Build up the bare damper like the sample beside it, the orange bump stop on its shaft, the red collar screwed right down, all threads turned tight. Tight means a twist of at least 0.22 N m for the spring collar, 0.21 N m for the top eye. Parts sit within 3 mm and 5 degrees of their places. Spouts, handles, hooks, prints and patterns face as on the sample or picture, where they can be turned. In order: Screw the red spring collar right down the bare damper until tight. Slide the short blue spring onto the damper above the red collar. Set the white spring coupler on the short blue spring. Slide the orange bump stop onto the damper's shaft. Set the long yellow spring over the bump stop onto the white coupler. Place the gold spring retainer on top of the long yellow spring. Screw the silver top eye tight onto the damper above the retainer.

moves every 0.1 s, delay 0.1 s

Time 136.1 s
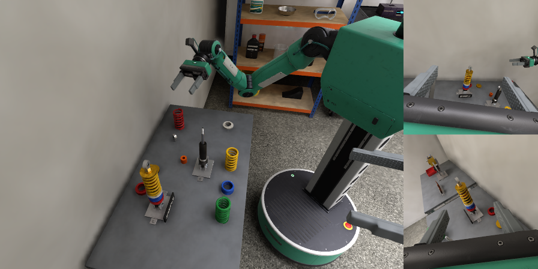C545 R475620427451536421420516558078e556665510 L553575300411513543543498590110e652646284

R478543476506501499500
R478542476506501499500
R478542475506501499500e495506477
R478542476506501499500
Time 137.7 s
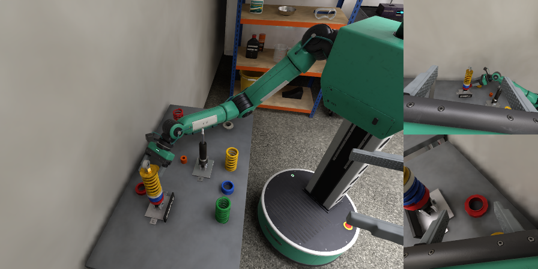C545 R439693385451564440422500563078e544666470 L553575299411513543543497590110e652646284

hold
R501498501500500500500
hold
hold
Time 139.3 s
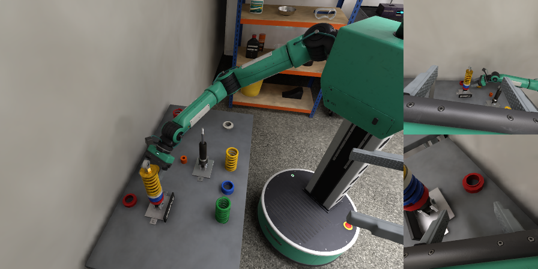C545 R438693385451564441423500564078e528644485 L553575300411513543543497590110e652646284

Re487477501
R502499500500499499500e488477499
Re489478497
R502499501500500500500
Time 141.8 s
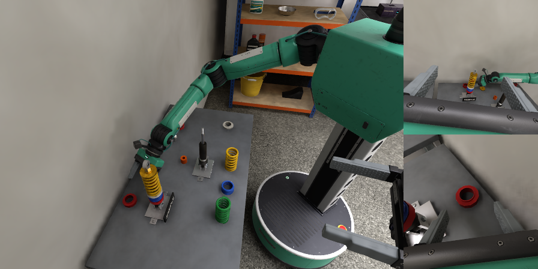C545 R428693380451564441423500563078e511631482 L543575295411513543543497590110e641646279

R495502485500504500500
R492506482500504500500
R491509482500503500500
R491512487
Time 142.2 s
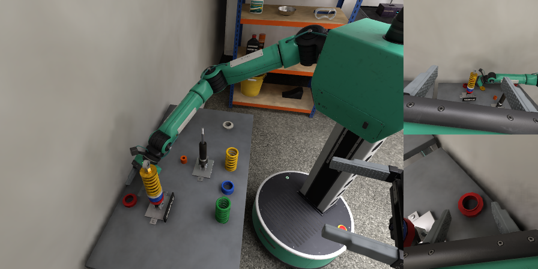C545 R425696373449564443426500567070e511633474 L543575295411513543543497590110e641646279

R491514489
R491514490
R493511492
R495508494
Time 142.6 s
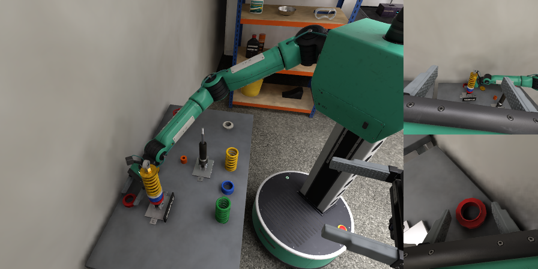C545 R421702368448564444426500568070e511635463 L543575295411513543543497590110e641646279

R498504497
hold
hold
R502498501500500500460
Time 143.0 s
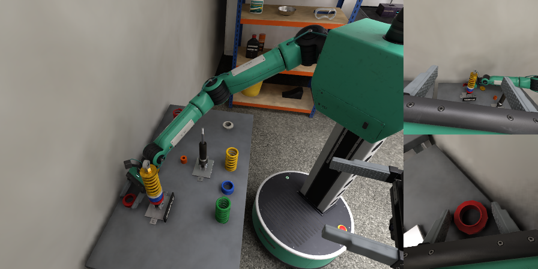C545 R419704367448564444426500568070e512636458 L543575295411513543543497590110e641646279

R502498501500500500460
R502498501500500500460
R502498501500500500490
R502497501500500500490
R502491501500501501490
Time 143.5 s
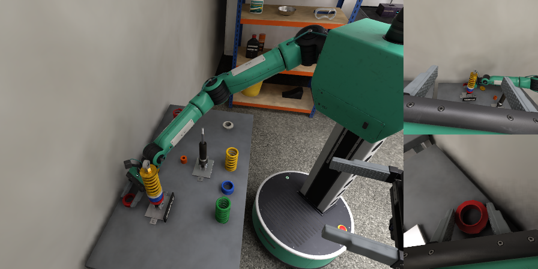C545 R419704367448565444426500568054e512636458 L543575295411513543543497590110e641646279

R503484501500500501500
R506473505500498500500
R510464511500496500500
R516458517500493500500
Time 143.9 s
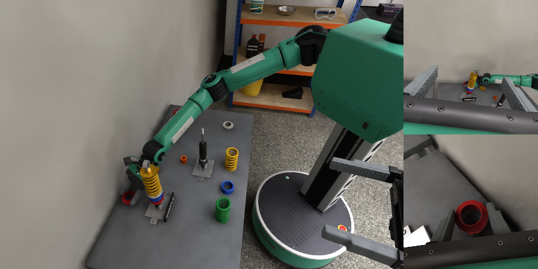C545 R420698367448564444426500567053e510633463 L543575295411513543543497590110e641646279

R521456522500490500500
R524454525500489500500
R525455526500489499500
R525455526500489499500
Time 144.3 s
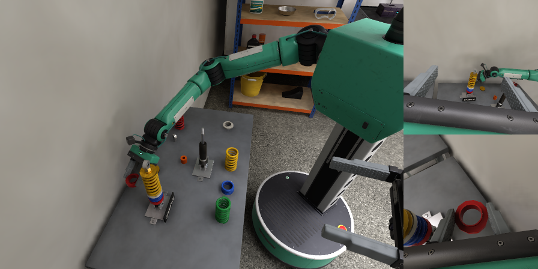C545 R428680376455564438418499558053e509625482 L543575295411513543543497590110e641646279

R524454525499489500500e505477538
R524454525499488500500e506479534
R525455526500488500500
R528457525500488500500
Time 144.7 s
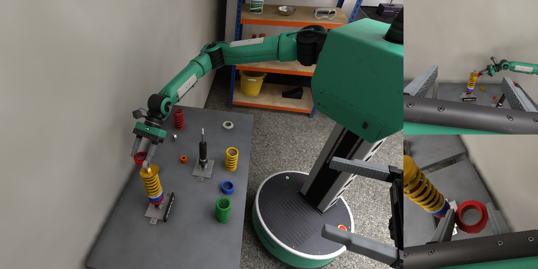C545 R437660387466564431410500544053e511616500 L543575295411513543543497590110e641646279

R532460523500488500500
R539465521500488500500
R546470519500487500500
R552479515500487499500
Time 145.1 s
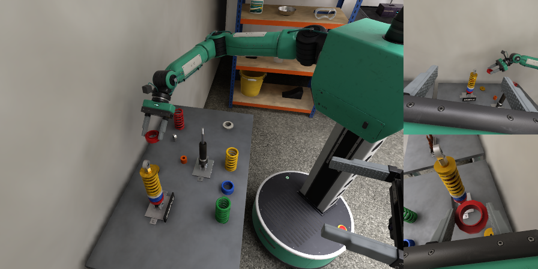C545 R451644398478564426404499528053e516609515 L543575295411513543543497590110e641646279

R556486511500487499500
R558492508500488500500
R558497506500488500500
R554499505499489499500
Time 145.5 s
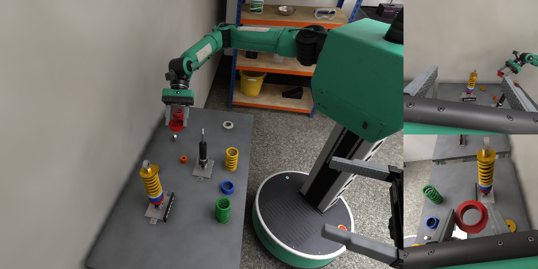C545 R474637403492565424401499510053e523605527 L543575295411513543543497590110e641646279

R547499504500491499500
R535499502500493500500
R522499501500495500500
R511499501
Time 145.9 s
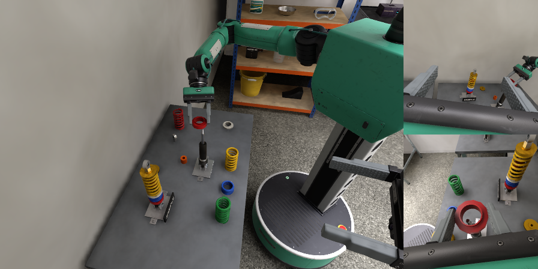C545 R493637405502565424400499497053e528603533 L543575295411513543543498590110e641646279

hold
hold
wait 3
R502498500
hold
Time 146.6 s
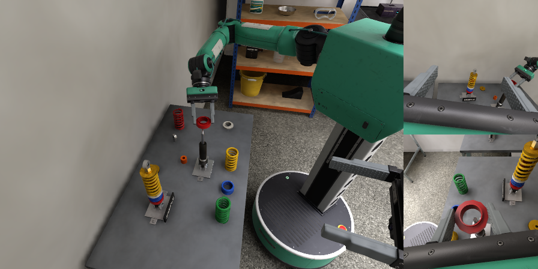C545 R496637405504564424400500495053e529603534 L543575295411513543543497590110e641646279

hold
hold
R499504500
R498510499
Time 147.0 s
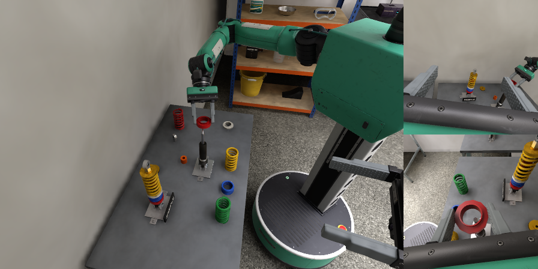C545 R496637405504564424400500495053e529603534 L543575295411513543543498590110e641646279

R498518499e497504496
R499526499e498504498
R501534500
R502541500
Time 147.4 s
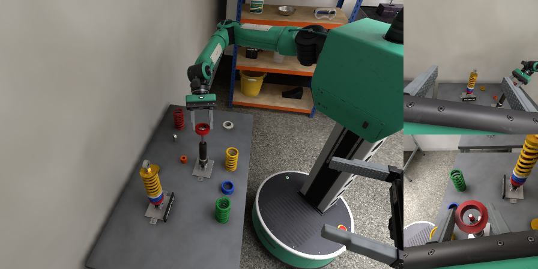C545 R495647405504564424400500495053e528604533 L543575295411513543543497590110e641646279

R501538500
R501533500
R501531500499501500500
R502533500
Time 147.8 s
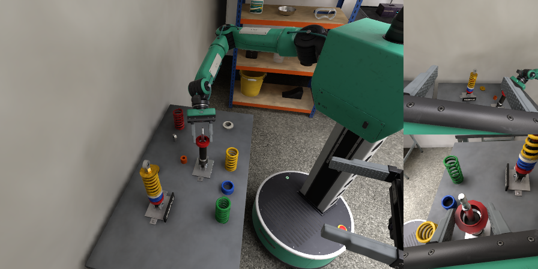C545 R494664405504564424400500495053e528609531 L543575295411513543543497590110e641646279

R502536500500500500500
R501536500
R501531500
R501522500
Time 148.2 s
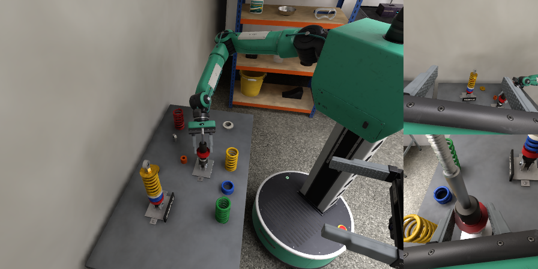C545 R495680405504564423400500495054e528615529 L543575295411513543543497590110e641646279

R501513500
R501507500
R501503501
hold
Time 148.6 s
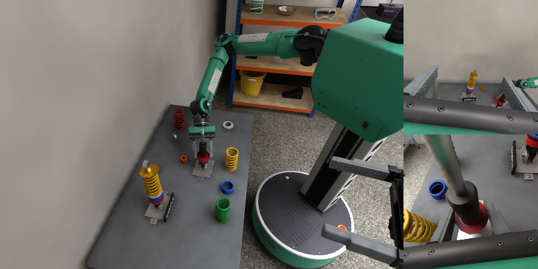C545 R495686405503564424400500495054e527618527 L543575295411513543543498590110e641646279

hold
R501499500500500500510
R501499500500500500505
hold
R501499500
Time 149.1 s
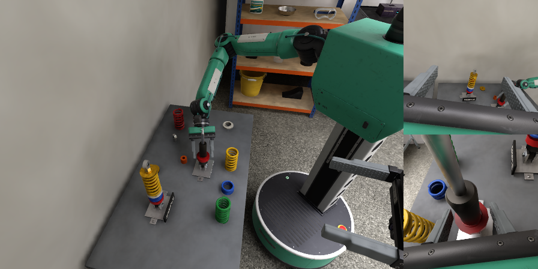C545 R495686405504564424400500495058e527618527 L543575295411513543543497590110e641646279

R501500496496500499500
R501501488489500499500
R501502484484500500500
R501503483483500500500
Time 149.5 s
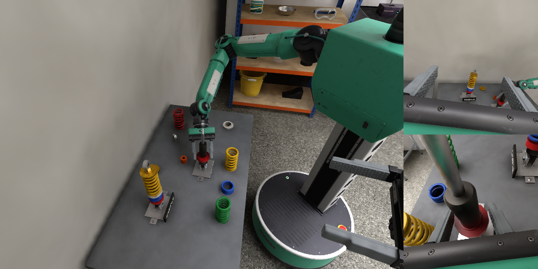C545 R495686403504558419400500495059e528622527 L543575295411513543543497590110e641646279

R501502483483500499500e512536492
R501502484483500499500
R502501488487501500500
R506501496493501501500
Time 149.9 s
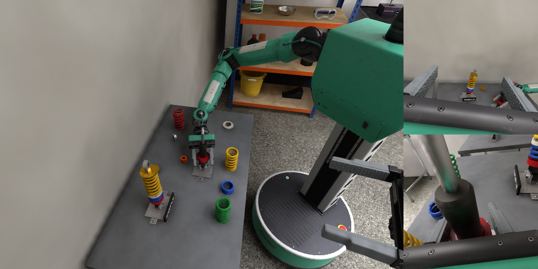C545 R495688395505534406400501495059e535640523 L543575295411513543543497590110e641646279

R505499507
R503499520500500500500
R502499529
R503499533
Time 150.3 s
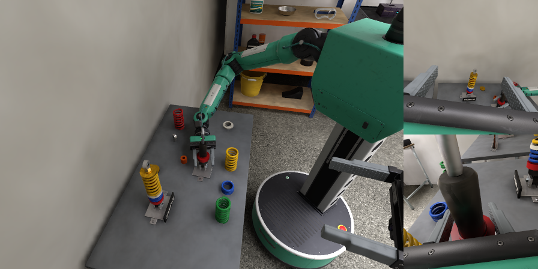C545 R496688398504531405400500495059e538640526 L543575295411513543543497590110e641646279

R500500525
R495500511
R492499494
R495499479
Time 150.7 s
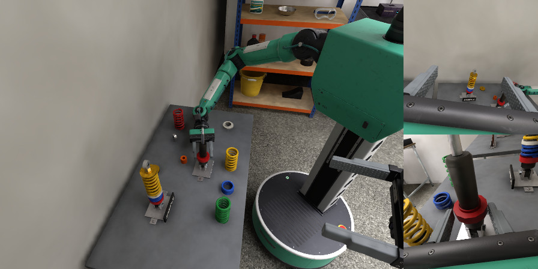C545 R495688408504531405400500495059e541637531 L543574295411513543543498590110e641646279

R497499470
R498499469
R501499476
R506498490
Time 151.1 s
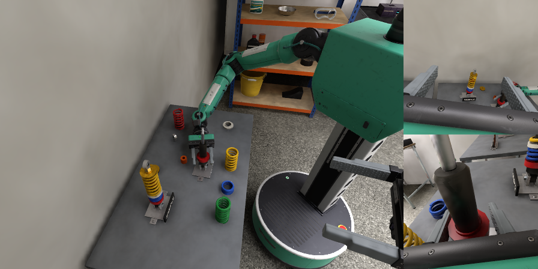C545 R495689397505531405400500495060e537641524 L543575295411513543543497590110e641646279

R507498506
R505499521
R502500529
R503500531
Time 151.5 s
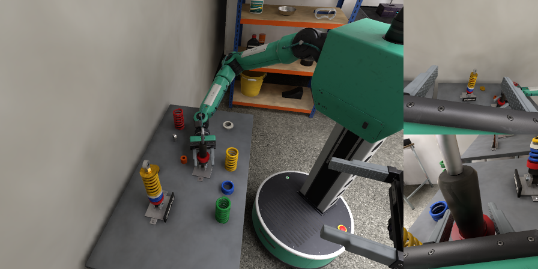C545 R496689398504531405400500495060e538641526 L543575295411513543543497590110e641646279

R500500524
R494500511
R493500494e492502492
R496499479
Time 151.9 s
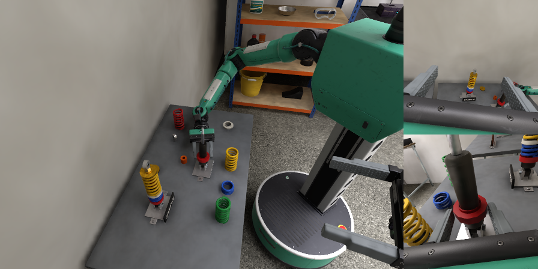C545 R494689408504531405400500495059e541638531 L543575295411513543543498590110e641646279

R498499471
R498499469
R500498475
R505498489
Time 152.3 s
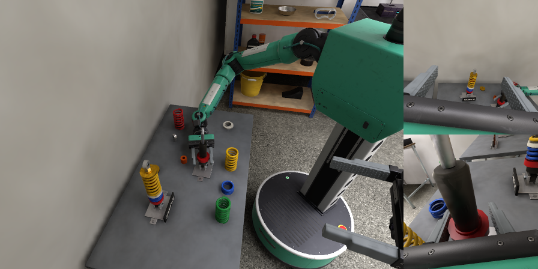C545 R495689397505531405400500495061e537641524 L543575295411513543543497590110e641646279

R507498505
R506499521
R503499530
R502500532
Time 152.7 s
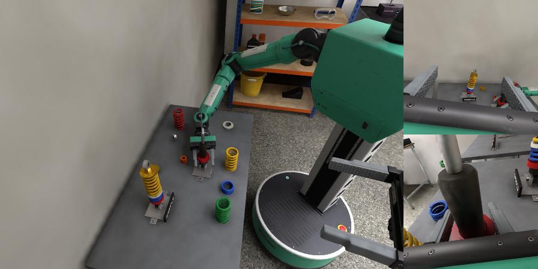C545 R496689398504531405400500495060e538641526 L543575295411513543543497590110e641646279

R499500523
R494500510
R493499495
R496499480
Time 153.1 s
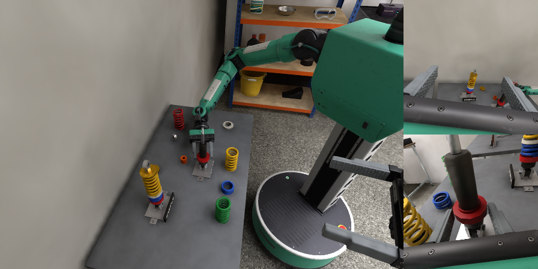C545 R494689408505531405400500495059e541638531 L543575295411513543543498590110e641646279

R497499470
R497499468
R500499476
R506498490500501500507
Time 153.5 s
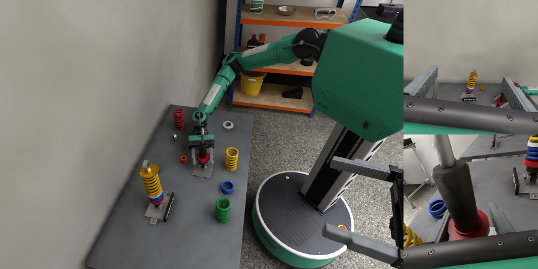C545 R495689397505531405400500494062e537642524 L543575295411513543543497590110e641646279

R508498506
R505499520
R502499529
R502499532e510489517
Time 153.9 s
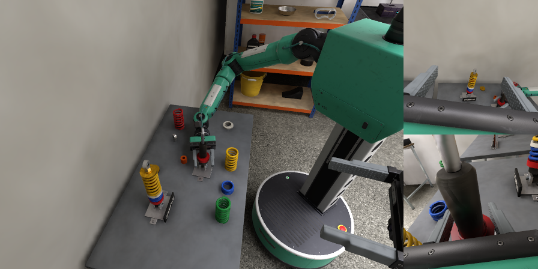C545 R496689398505531405400500495059e538641526 L543575295411513543543497590110e641646279

R503500524e507490513
R503500512
hold
hold
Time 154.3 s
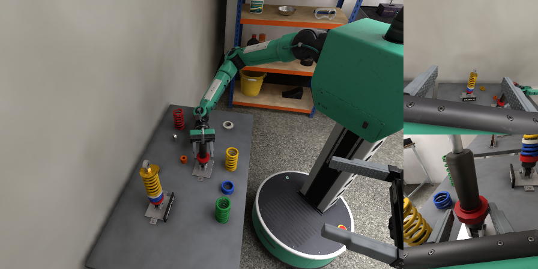C545 R495689408504531405400500496060e542637532 L543575295411513543543498590110e641646279

hold
R498500500
R493500497
R493499486
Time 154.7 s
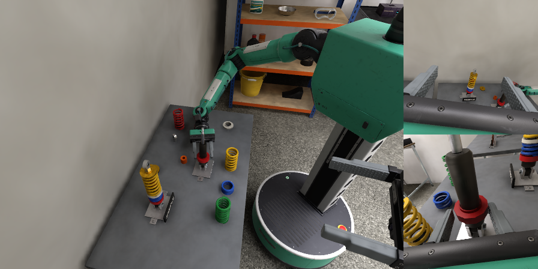C545 R495689408504531405400500495059e541638531 L543575295411513543543497590110e641646279

R497499474
R497499468500501501500
R498498470
R503498482
